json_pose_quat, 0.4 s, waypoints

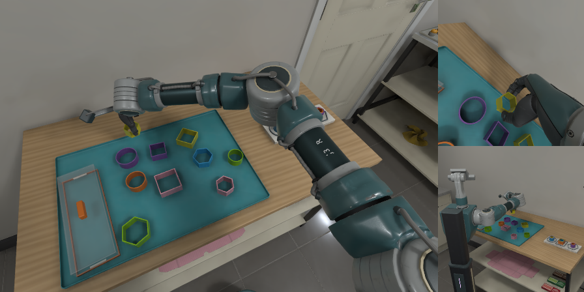R 743 -195 939, 1 -1 -100, 95 -31 1, 39, tips 15 18 124, 24 73 126, 6 73 125, -10 43 56, -22 42 51. Base. Camera 231 10 1493, 36 -47 -80, -77 -64 3
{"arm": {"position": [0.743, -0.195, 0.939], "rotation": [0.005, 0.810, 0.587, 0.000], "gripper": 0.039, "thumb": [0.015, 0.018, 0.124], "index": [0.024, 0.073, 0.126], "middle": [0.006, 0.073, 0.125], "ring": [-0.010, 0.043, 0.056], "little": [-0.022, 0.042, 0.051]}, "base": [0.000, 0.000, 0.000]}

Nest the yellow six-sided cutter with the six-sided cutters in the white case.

{"arm": {"position": [0.647, -0.326, 0.939], "rotation": [0.004, 0.818, 0.575, 0.001], "gripper": 0.025, "thumb": [0.016, 0.031, 0.123], "index": [0.023, 0.067, 0.125], "middle": [0.006, 0.066, 0.123], "ring": [-0.010, 0.044, 0.056], "little": [-0.021, 0.042, 0.051]}}
